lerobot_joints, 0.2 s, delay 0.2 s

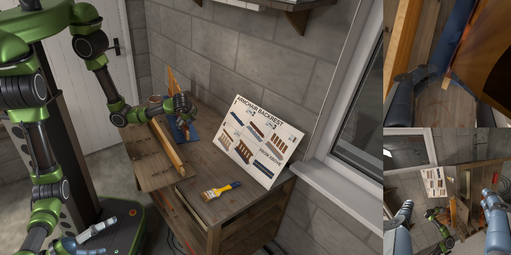R joints 69 8 96 115 -106 115, 403 -460 218, 65 67 -35, -29 -21 -93, 126, tips 0 -75 146, 12 74 147, -12 74 147. L joints -4 8 110 138 97 26, 486 298 100, -25 27 -93, 73 68 1, 23, tips 0 16 144, 12 -25 147, -12 -25 147. Torso joints 610. Base. Camera 712 -810 901, -14 80 -59, 99 17 0
{"right_j1.pos": 69.0, "right_j2.pos": 8.1, "right_j3.pos": 95.8, "right_j4.pos": 115.0, "right_j5.pos": -105.8, "right_j6.pos": 114.9, "right_grip.pos": 100, "right_thumb_x.pos": 0.0, "right_thumb_y.pos": -74.9, "right_thumb_z.pos": 145.6, "right_index_x.pos": 11.5, "right_index_y.pos": 73.7, "right_index_z.pos": 146.7, "right_middle_x.pos": -11.5, "right_middle_y.pos": 73.7, "right_middle_z.pos": 146.7, "left_j1.pos": -4.4, "left_j2.pos": 7.6, "left_j3.pos": 109.6, "left_j4.pos": 137.8, "left_j5.pos": 96.8, "left_j6.pos": 26.4, "left_grip.pos": 19, "left_thumb_x.pos": 0.0, "left_thumb_y.pos": 15.9, "left_thumb_z.pos": 143.5, "left_index_x.pos": 11.5, "left_index_y.pos": -24.6, "left_index_z.pos": 146.7, "left_middle_x.pos": -11.5, "left_middle_y.pos": -24.6, "left_middle_z.pos": 146.9, "t1.pos": 610.1, "forward.pos": 0.0, "left.pos": 0.0, "turn_left.pos": 0.0}

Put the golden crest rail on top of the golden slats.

{"right_j1.pos": 68.9, "right_j2.pos": 8.1, "right_j3.pos": 95.9, "right_j4.pos": 115.0, "right_j5.pos": -105.8, "right_j6.pos": 115.0, "right_grip.pos": 100, "right_thumb_x.pos": 0.0, "right_thumb_y.pos": -74.8, "right_thumb_z.pos": 145.6, "right_index_x.pos": 11.5, "right_index_y.pos": 73.6, "right_index_z.pos": 146.8, "right_middle_x.pos": -11.5, "right_middle_y.pos": 73.6, "right_middle_z.pos": 146.8, "left_j1.pos": -4.0, "left_j2.pos": 7.5, "left_j3.pos": 109.2, "left_j4.pos": 137.9, "left_j5.pos": 96.9, "left_j6.pos": 26.5, "left_grip.pos": 25, "left_thumb_x.pos": 0.0, "left_thumb_y.pos": 24.1, "left_thumb_z.pos": 145.8, "left_index_x.pos": 11.5, "left_index_y.pos": -23.9, "left_index_z.pos": 146.6, "left_middle_x.pos": -11.5, "left_middle_y.pos": -23.9, "left_middle_z.pos": 146.8, "t1.pos": 610.1, "forward.pos": -0.1, "left.pos": 0.0, "turn_left.pos": 0.0}
